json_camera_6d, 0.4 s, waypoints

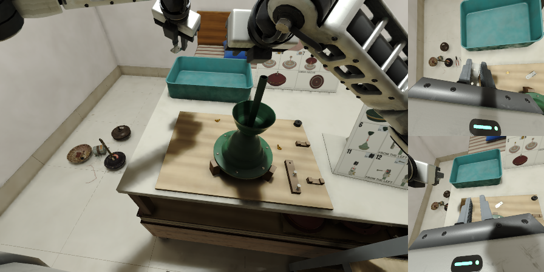R 86 -193 378, -9 -20 98, 100 -2 9, 18. L -74 -286 522, -6 8 99, 89 45 2, 20. Base. Head 8 49. Camera 513, 0 -66 -75
{"right": {"position": [0.086, -0.193, 0.378], "rotation": [-0.001, -0.980, -0.200, 0.996, -0.020, 0.092], "gripper": 0.018}, "left": {"position": [-0.074, -0.286, 0.522], "rotation": [0.444, -0.890, 0.104, 0.894, 0.448, 0.020], "gripper": 0.020}, "base": [0.000, 0.000, 0.000], "head": [0.146, 0.851]}

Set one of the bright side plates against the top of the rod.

{"right": {"position": [0.071, -0.185, 0.378], "rotation": [-0.314, -0.930, -0.192, 0.926, -0.255, -0.277], "gripper": 0.018}, "left": {"position": [-0.004, -0.275, 0.465], "rotation": [0.756, -0.630, 0.177, 0.654, 0.733, -0.188], "gripper": 0.000}, "base": [0.000, 0.000, 0.000], "head": [0.144, 0.850]}
